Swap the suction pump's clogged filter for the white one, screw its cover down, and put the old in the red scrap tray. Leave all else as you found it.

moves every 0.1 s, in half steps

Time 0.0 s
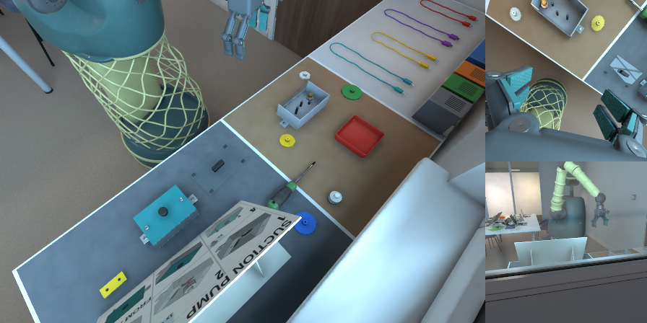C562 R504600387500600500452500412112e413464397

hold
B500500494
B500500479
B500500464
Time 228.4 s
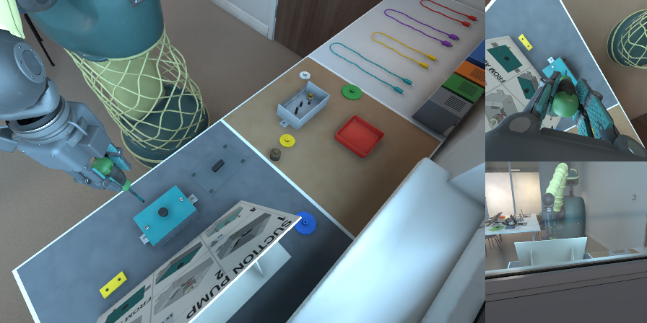C562 R443597295501600500514500599031e420472392

R505500504 B500500552
R505498504 B500500562
B500500568
B500500570
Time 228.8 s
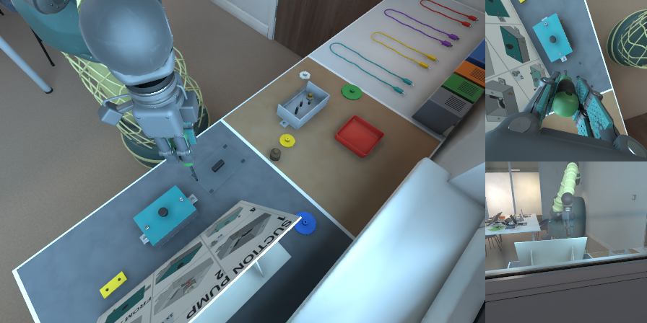C562 R476597310500600500497500600031e436472402

B500500568
B500500563
B500500554
B499500541
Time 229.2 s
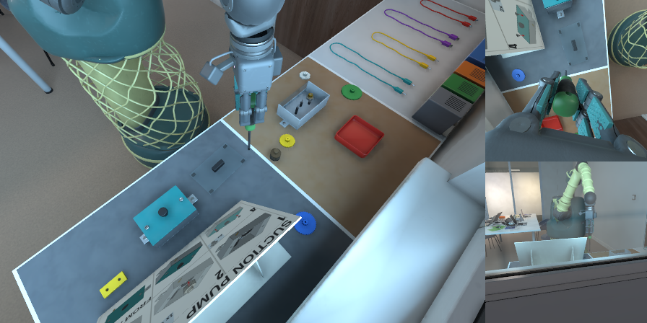C562 R507597332500600500478500598031e450472414

B499500526
R497498497
R495500494
R497500497
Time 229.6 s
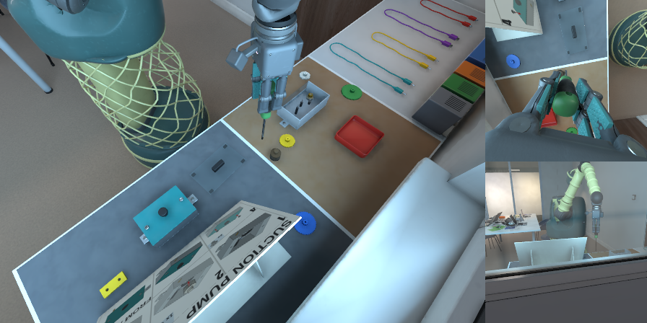C562 R513597338500600500473500596031e453472417

hold
hold
hold
hold
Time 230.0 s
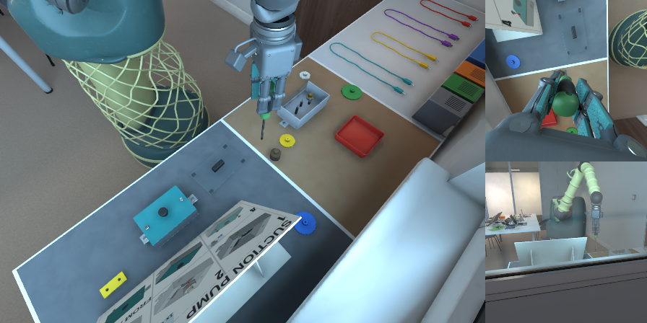C562 R513597338500600500474500596031e453472417

R509500496501496496506
R522500490502490492500
R542502479506480487500
R563504470507472481500
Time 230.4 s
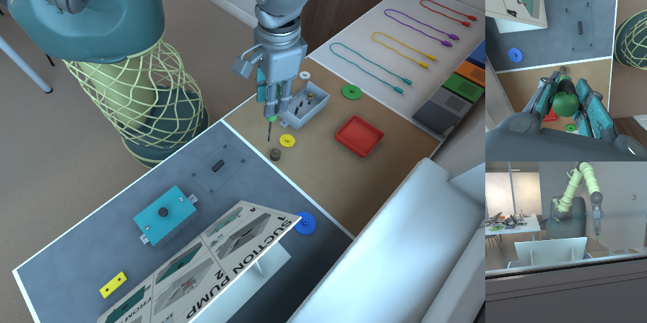C562 R518597335505600502466500594031e452472410

R580506463511464476500
R589508459514460473500
R589512459517460471500
R580518463517464476500
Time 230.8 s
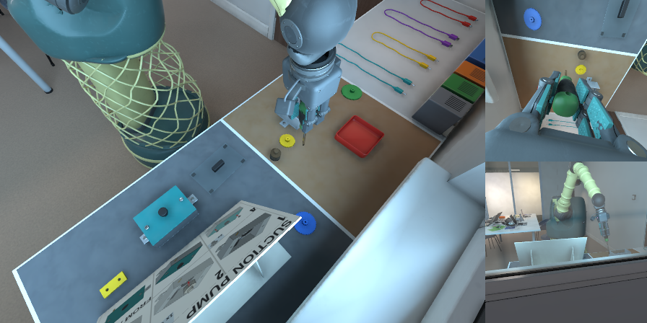C562 R536600327520597516441499581031e449477383

R560530472514472481500
R540542483508482486500
R521552493505490491500
R506560500
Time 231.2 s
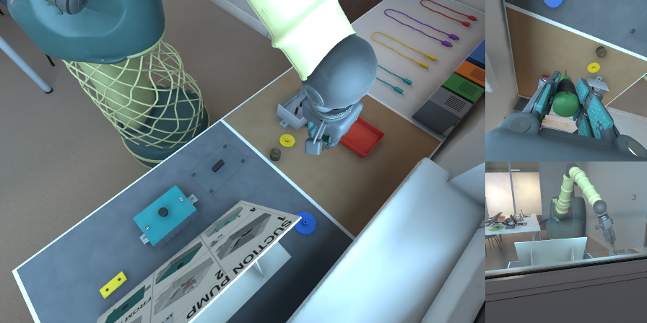C562 R546609322526593527429500570031e450487365

R502558501
R501550502
R499534502
R498520501
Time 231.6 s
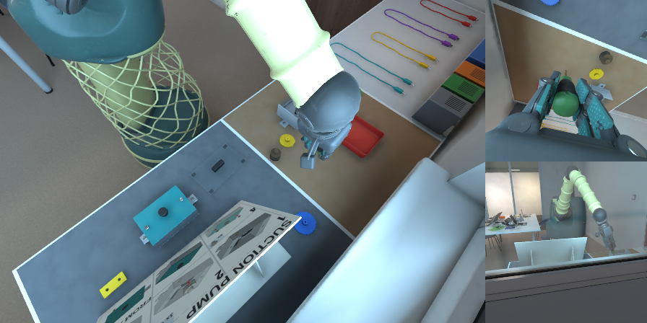C562 R546620322526593527429500570031e453492361

R495510496498500501500
R488510490496500505500
R478516481493500508500
R469524470489500509500
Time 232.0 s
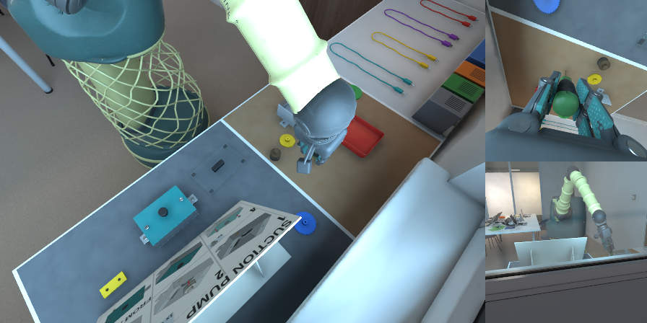C562 R543623320523594524429499570031e455493362

R466534465486500513500
R466542465485500515500
R469546470485500515500
R469548472485500515500
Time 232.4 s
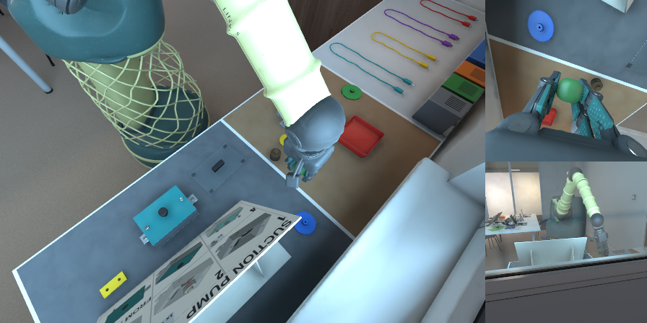C562 R536631312515598516429500570031e460496365

R472550473483500514500
R478554477483500514500e543528519
R478558481485500515500e545534517
R482558484488500513500
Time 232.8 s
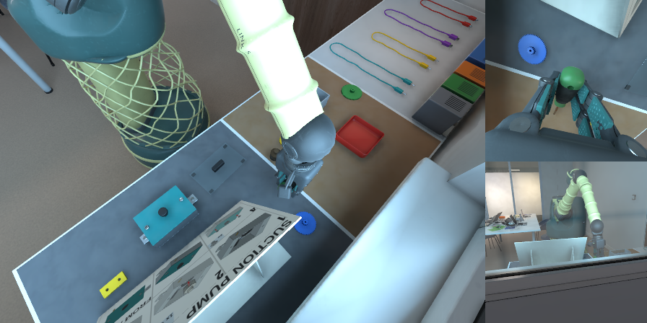C562 R531642307505600505429500570031e469502368

R487552488491500510500
R490546491492500506500
R492538493
R494528498
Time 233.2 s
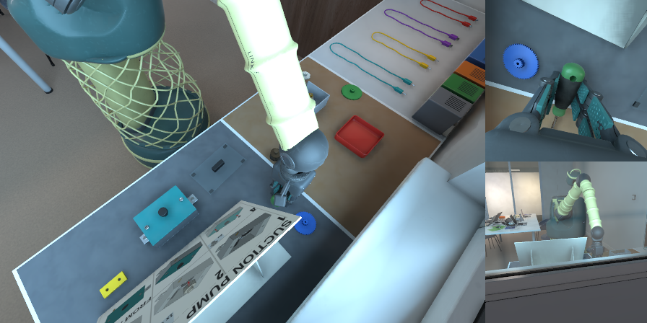C562 R529653304500600501429500570031e475509369

R498518499
R500510500
hold
R499500502
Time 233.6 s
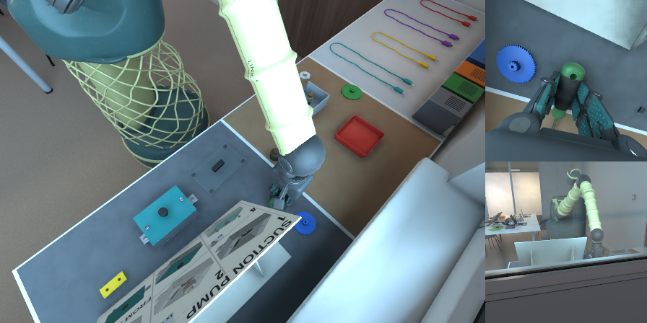C562 R528656304500600501429500570031e476510368

hold
hold
R499500502499500502514
hold
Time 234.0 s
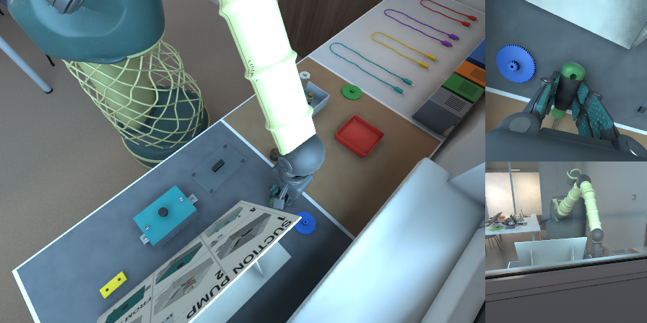C562 R528656304500600501429500571031e476510368

hold
R500498500
hold
hold
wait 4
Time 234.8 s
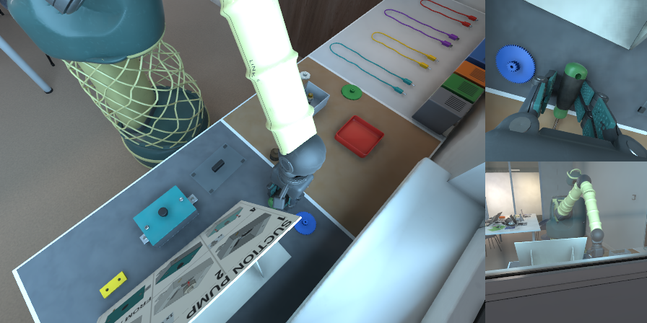C562 R528656304500600500429500570045e476510368

R499492502
R499486502
R500476500
R500466500
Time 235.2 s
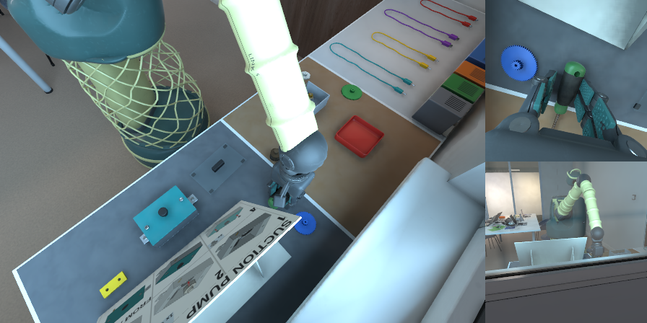C562 R528652304500600500429500570045e475509369

R499452502
R499444504500498500500
R500442515500494500500
R499450527500488500500
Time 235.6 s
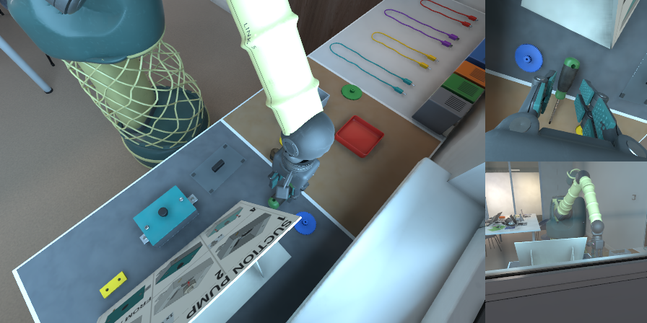C562 R528641306500600500427500568045e472502373

R496460543500482500500
R493472560500474500500
R492482577500466500500
R491492587500462500500
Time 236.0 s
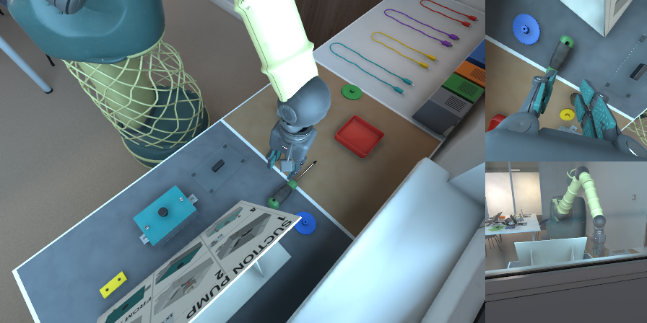C562 R527635320500600500414500551045e467493379

R490504585499464502500
R492512572499468502500
R495514555502476501500
R496514536502484501500
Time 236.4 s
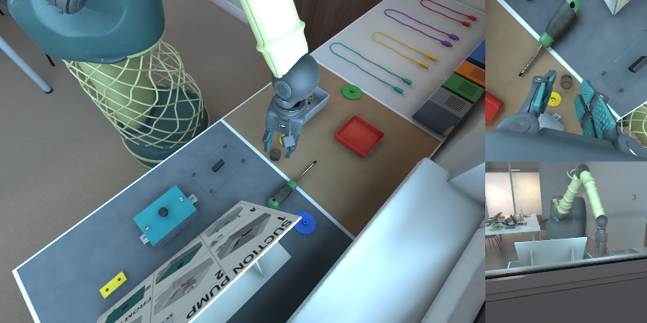C562 R525638334500600500405500531045e465489384

R497512518500492500500
R500510508
R501506504502498501500
Re495502488
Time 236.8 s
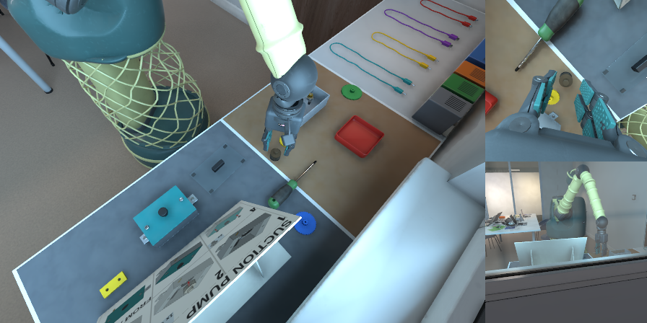C562 R525640336500600500404500528045e466489384

hold
hold
hold
R499506502500500500495
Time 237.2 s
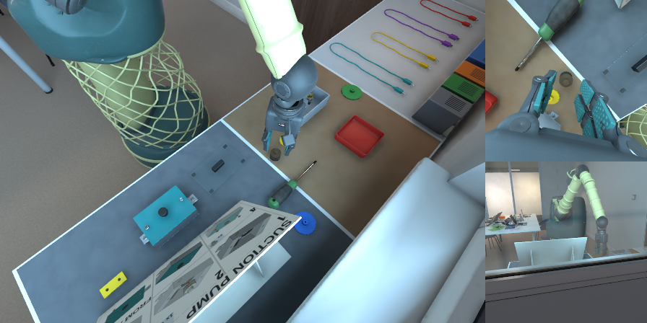C562 R525640336500600500404500528045e465489383

R499514502
R499524502
R501530504
R501532504
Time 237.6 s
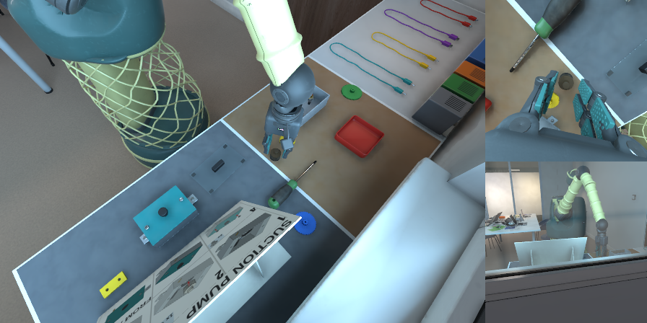C562 R525646337500600500404500528040e467492382

R499530502
R500522500
R500512500
R499504502
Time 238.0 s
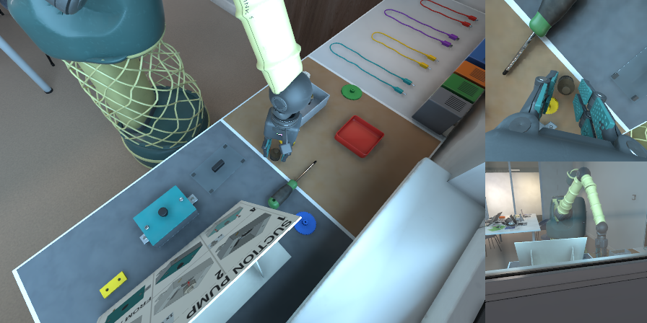C562 R525650336500600500404500528040e470495381

hold
hold
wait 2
R500500500500500500460
hold
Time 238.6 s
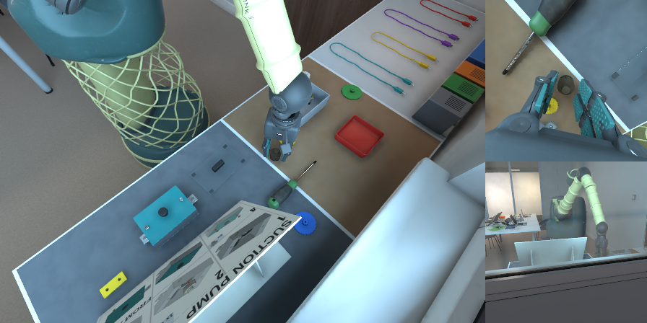C562 R525650337500600500404500528035e470495381

hold
R499498502
hold
hold
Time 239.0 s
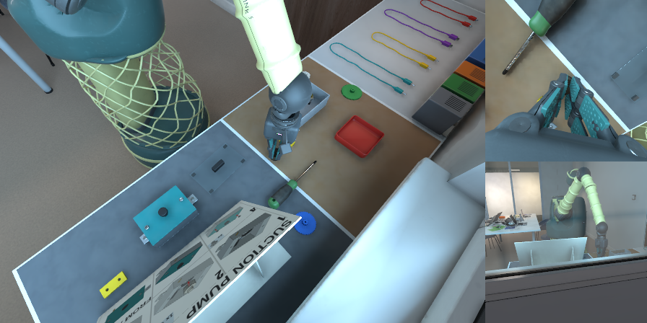C562 R525650337500600500404500528008e470495381

R500496500
R500492500
R500480500
R499468502
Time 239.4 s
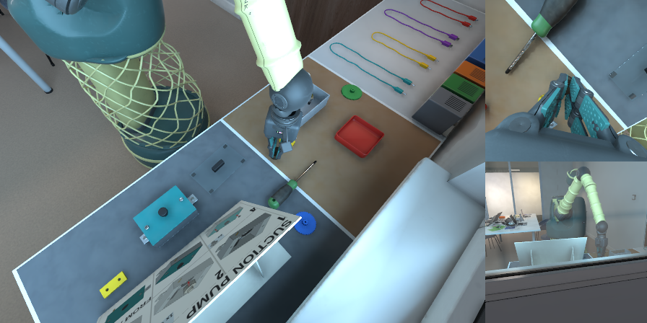C562 R525647337500600500404500528008e469494381

R499454502
R500442500
R506440502
R519444506
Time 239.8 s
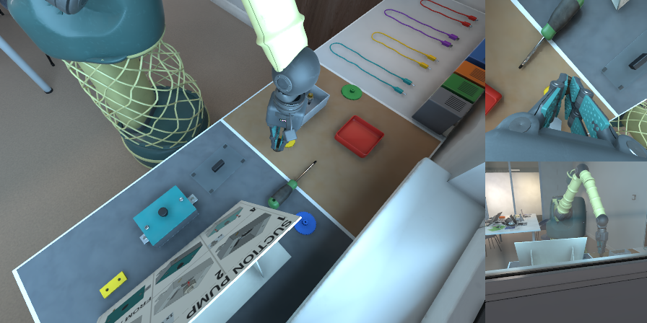C562 R526635337500600500404500528008e464488385

R537456511500498500500
R556466514500494500500
R572478517500492500500e524516511
R590490520500492500500e537528511
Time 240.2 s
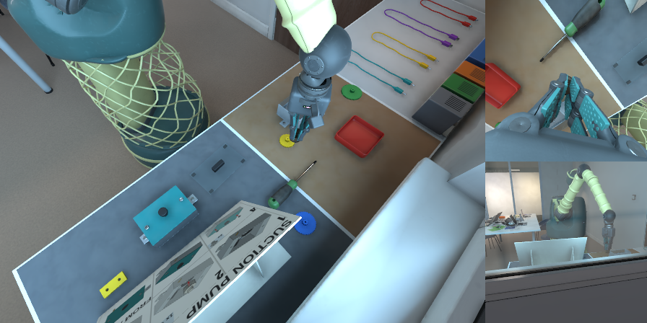C562 R539628340500600500403500524008e466488390

R599498525500490500500e547538511
R605502526500490500500
R605500526501490498500
R603500526499490498500
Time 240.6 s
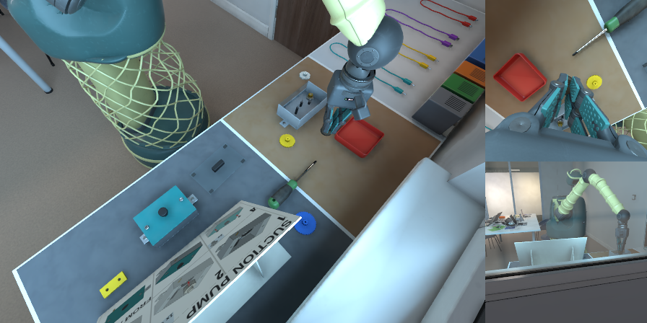C562 R562628345499600500401499517008e477498392

R603500526499490498500
R603502526501490498500
R595508523501490498500
R582516520501492498500
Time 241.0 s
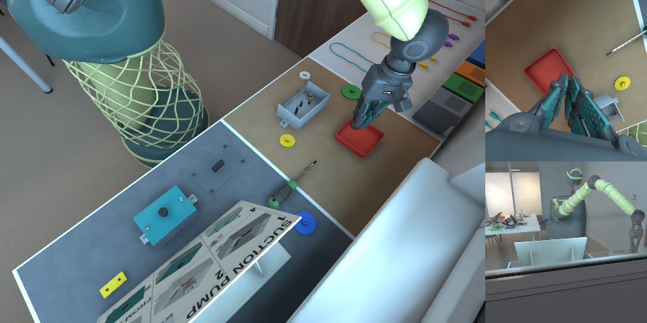C562 R583629350499600500400499509008e488511395

R564526516501494498500
R545536511501496498500
R527542506
R512540503499498498500
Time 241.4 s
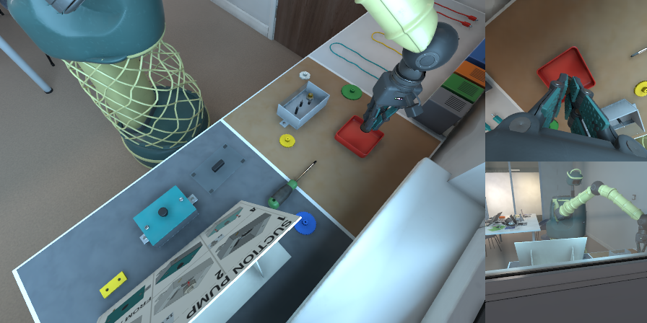C562 R592637352499600500400499507008e495522395

R501532502
R498520501
R500510500
hold
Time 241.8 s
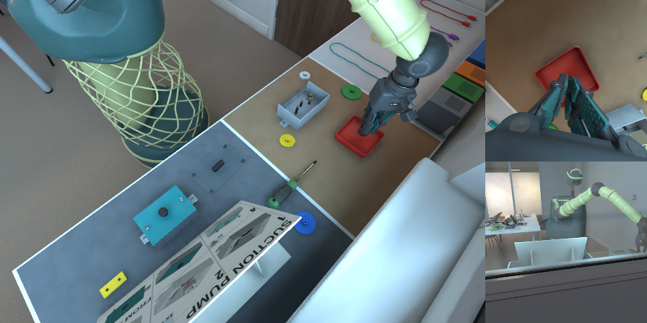C562 R592642352500600500400500506008e496525395

hold
hold
hold
R500504500
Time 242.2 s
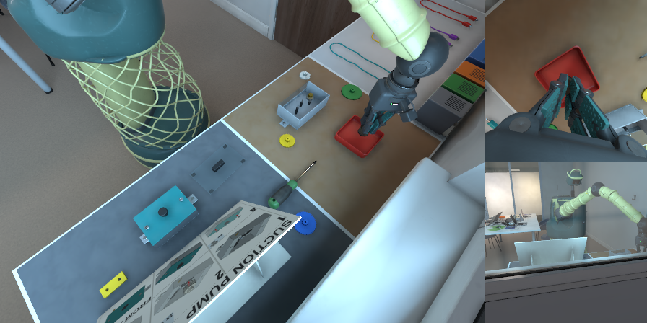C562 R592641352500600500400500506008e496525394

R500508500
R499510502
R499510502
R498510501
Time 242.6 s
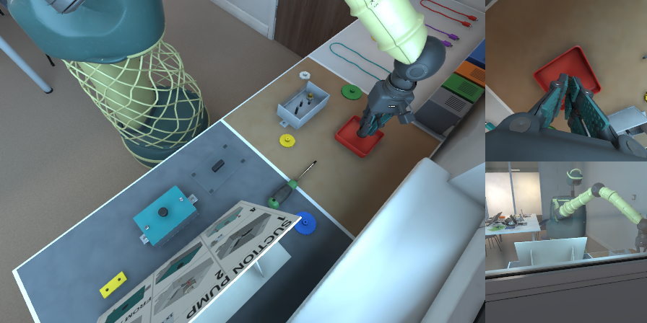C562 R592644352500600500400500506008e497526394

R498510499
R500510500
R500510500
R499510502
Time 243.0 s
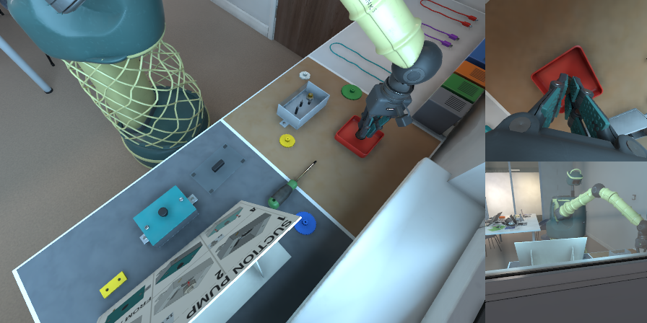C562 R592646352500600500400500506008e497527394

R499510502
R500510500
R500510500
R500510500
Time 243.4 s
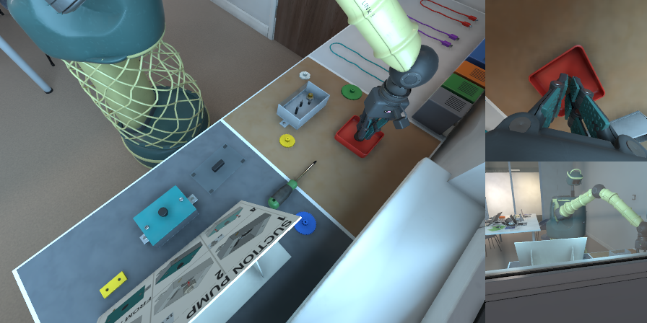C562 R592649352500600500400500506008e498528394

R499510502
R499498502
hold
hold
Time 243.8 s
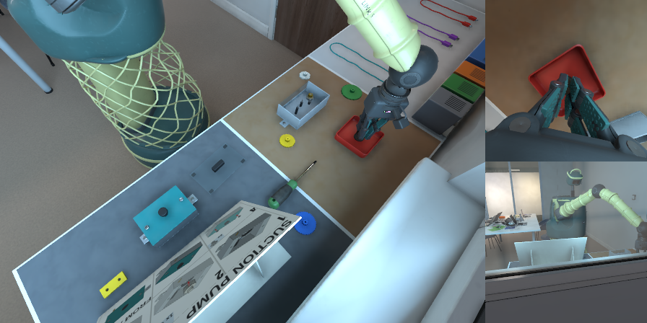C562 R592649353500600500400500506008e498528394

hold
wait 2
R500500500500500500532
hold
hold
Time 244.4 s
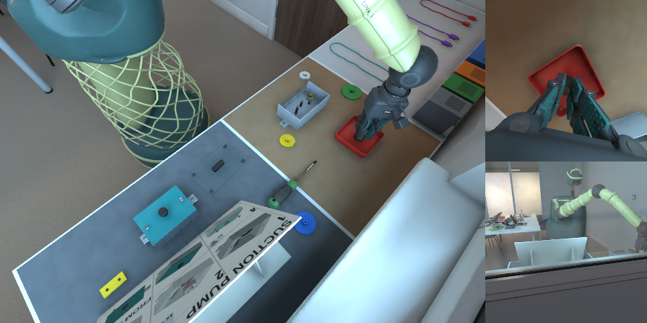C562 R592649352500600500400500506024e498529394

hold
hold
hold
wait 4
R501492502500500500540
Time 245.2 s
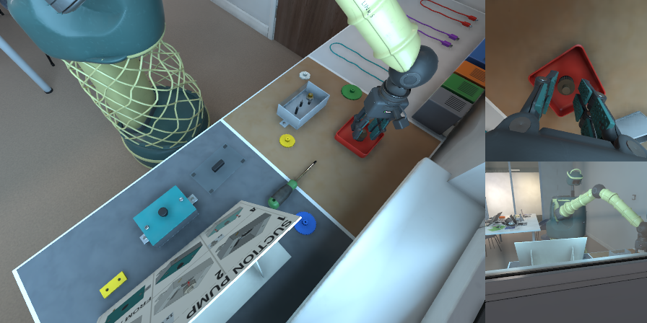C562 R592649352500600500400500506040e498529394

R501482502
R500466500
R498452499
R498436499
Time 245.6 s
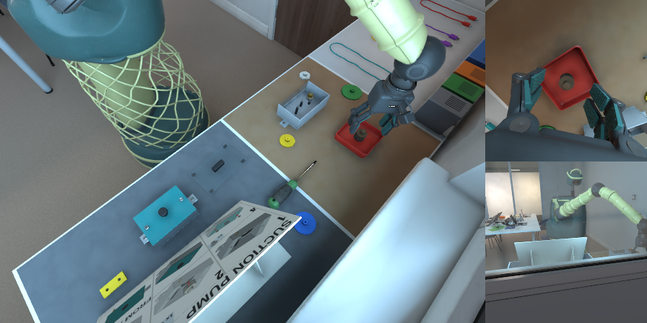C562 R592642352500600500400500506080e496525395

R499424502
R499418502
R500420500
R500432500
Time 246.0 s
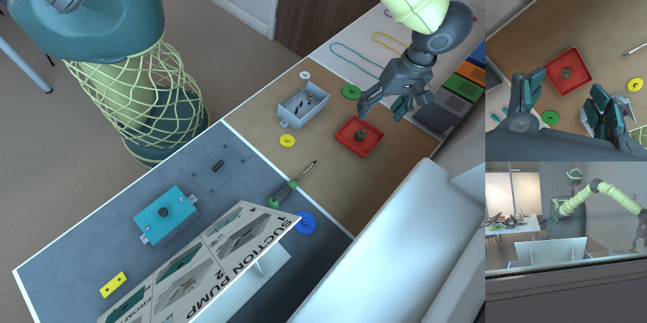C562 R592625353500600500400500506080e492516396

R502446501
R500464500
R500476500
R500490500
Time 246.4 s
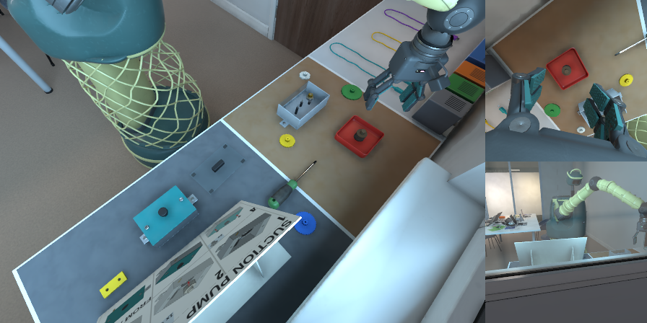C562 R592616353500600500400500506080e490513397

hold
hold
hold
hold
